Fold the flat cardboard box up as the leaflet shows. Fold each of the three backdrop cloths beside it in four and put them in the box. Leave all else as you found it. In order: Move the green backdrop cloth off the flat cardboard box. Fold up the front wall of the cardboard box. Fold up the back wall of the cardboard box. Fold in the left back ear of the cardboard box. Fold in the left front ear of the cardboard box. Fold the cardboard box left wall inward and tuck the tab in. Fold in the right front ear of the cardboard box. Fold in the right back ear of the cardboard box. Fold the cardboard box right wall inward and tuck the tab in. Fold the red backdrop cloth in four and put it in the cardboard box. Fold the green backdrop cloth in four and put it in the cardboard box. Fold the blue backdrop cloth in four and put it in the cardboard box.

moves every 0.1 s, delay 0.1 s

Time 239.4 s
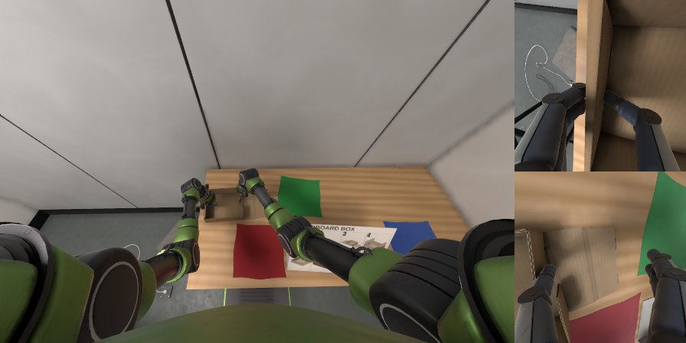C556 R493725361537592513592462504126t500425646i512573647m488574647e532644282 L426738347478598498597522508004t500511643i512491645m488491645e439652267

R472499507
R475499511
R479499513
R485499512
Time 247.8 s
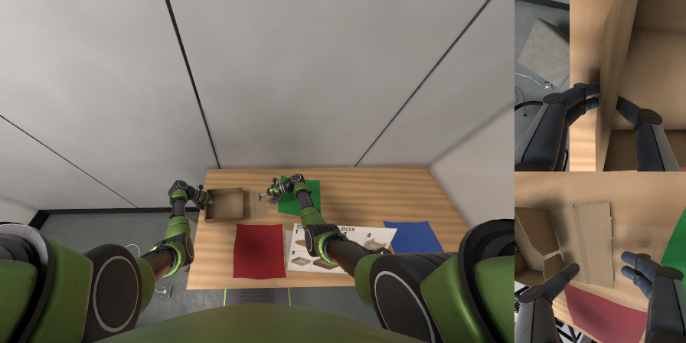C556 R512730354458591496590542507059t500461645i512538646m488538646e554647280 L426738346509600500599491508004t500514644i512493644m488493643e432650271

R498504499 L499500499501500491500
R499504499 L499500499501500491500
R499504500 L499499499501500491500i500514493m500513494
R499504499 L499499499501500491500
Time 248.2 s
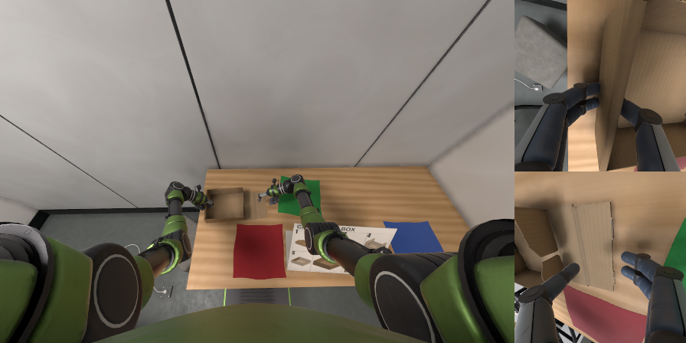C556 R512732354457590496590543508059t500461645i512538646m488538646e554647281 L426738346519598501598481508004t500514645i512493643m488493643e430649273

R498504499500500501500 L500499499500500490500
R498504499 L499499499501500491500
R499503499 Lt500482492
L500499499500500496500
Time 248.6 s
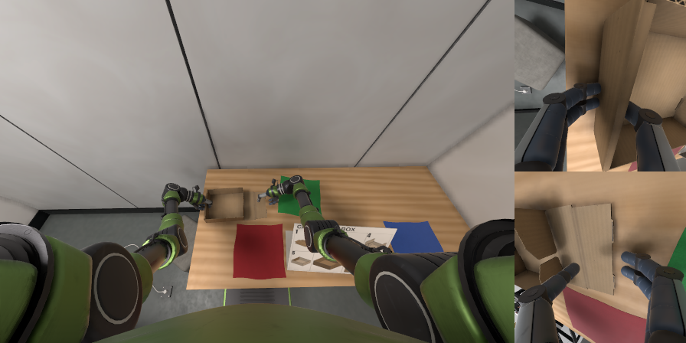C556 R511734354456590496590544507059t500461645i512538646m488538646e554646283 L426738346529596502596471507004t500514645i512493643m488493643e426647277

hold
L500499499500500499500
L500498499
hold
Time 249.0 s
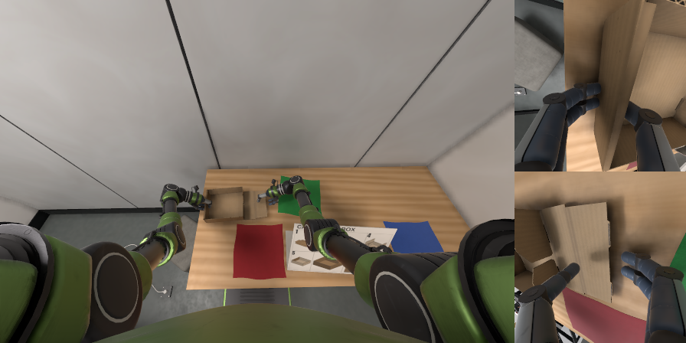C556 R511734354456590496590544507059t500461645i512538646m488538646e554646283 L425738346531595502595469507004t500514645i512493643m488493643e426646278

Lt500482491i500513494m500512494
hold
L501499499
hold
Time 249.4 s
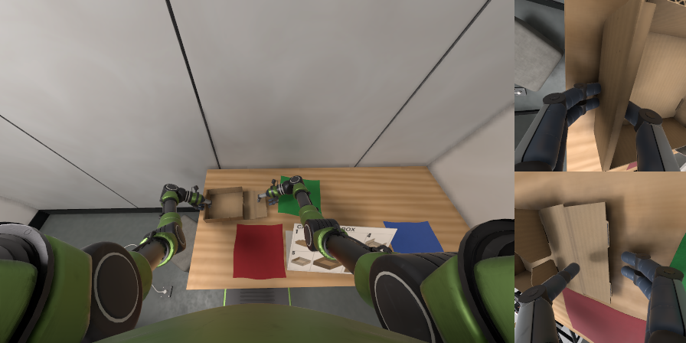C556 R511734354456590496590544507059t500461645i512538646m488538646e554646283 L425738346531595502595469507004t500514645i512493643m488493643e426646277

R501498499
hold
hold
Lt500481491i500512495m500511495
hold
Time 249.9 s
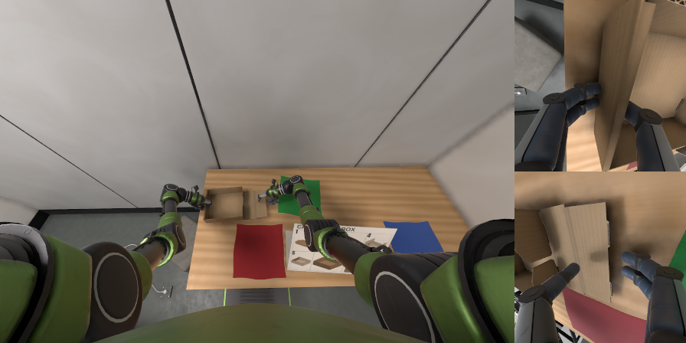C556 R511734354456590496590544507059t500461645i512538646m488538646e554646283 L425738346531595502595469507004t500514645i512493643m488493643e426646277

hold
R499500499 L500499499500500499500
R498502499500500501500 L500499499500500497500
R496502498 L500499499501500495500
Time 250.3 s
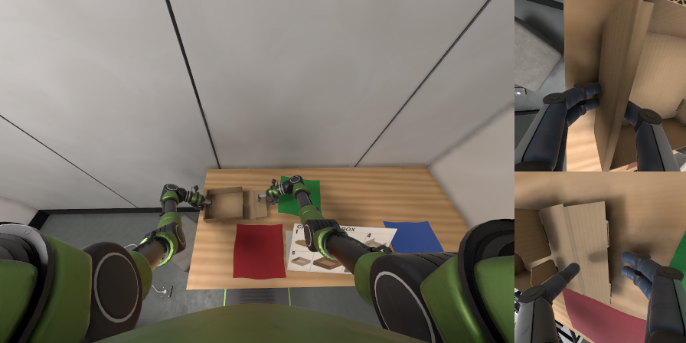C556 R511734354456590496590544507059t500461645i512538646m488538646e554646283 L425738346532595502595468507004t500514645i512493644m488493643e425646278

R495502498500500502500 L500499499501500495500
R494502498 L500499499501500495500
R494501498 L500499499500500496500t500480490i500512495m500511496
R493500498500500501500 L500498499500500497500
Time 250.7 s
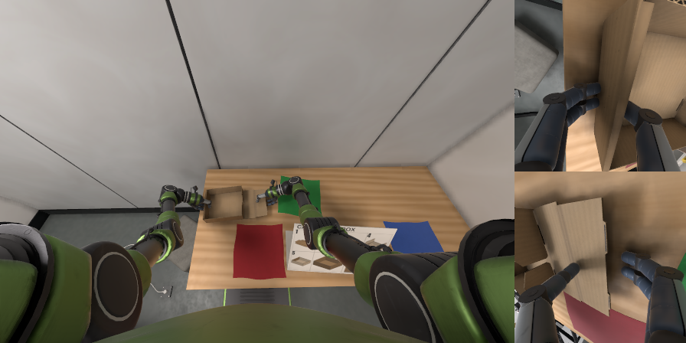C556 R509735353455589496589545507059t500461645i512538646m488538646e553645285 L425738346537593502593463507004t500514645i512493644m488493643e423644280

R493500498 L500498499
R493500498500500501500
R493499498
R493499498500500501500
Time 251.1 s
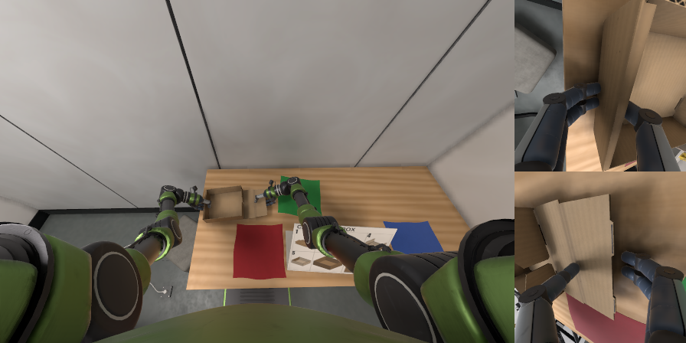C556 R507735353454589496588546507059t500461645i512538646m488538646e553645285 L425738346538593502592462507004t500514645i512493644m488493643e422644281

R493499499
R493499498
R493499499
R493499498
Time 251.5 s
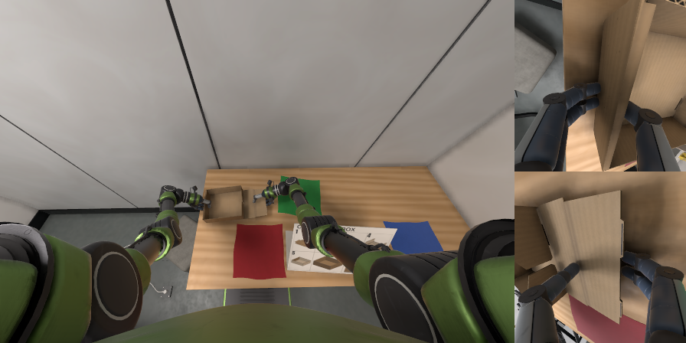C556 R504735353454588496588547507059t500461645i512538646m488538646e552645285 L425738346538593502592462507004t500514645i512493644m488493643e422643281

R493499498
R493498498
R493498498 Lt500480489i500511496m500510496
R493498498
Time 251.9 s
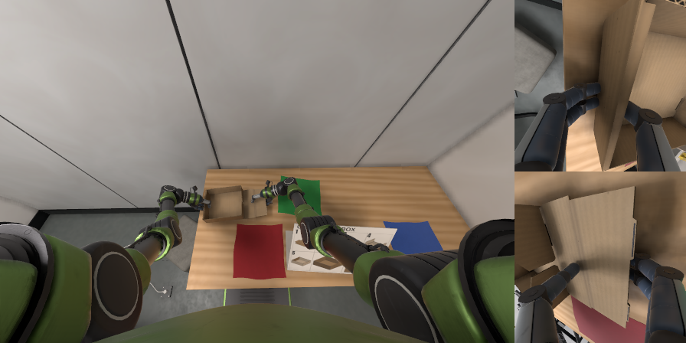C556 R502735353454588496588547507059t500461645i512538646m488538646e551645285 L425738346538593502592462507004t500514645i512493644m488493644e422643281

R493499498
R493499498
R494498499
R495498499
